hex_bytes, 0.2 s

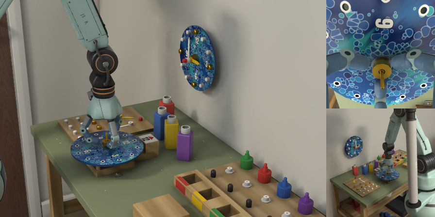R -155 712 1354, 1 100 0, 100 -1 0, 33, tips 0 -25 132, 21 12 132, -21 12 132. Base. Camera 779, 0 41 91, 100 -1 0

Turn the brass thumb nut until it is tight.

7FE8028017F580D2A1C41800800800800800800800800800800800800
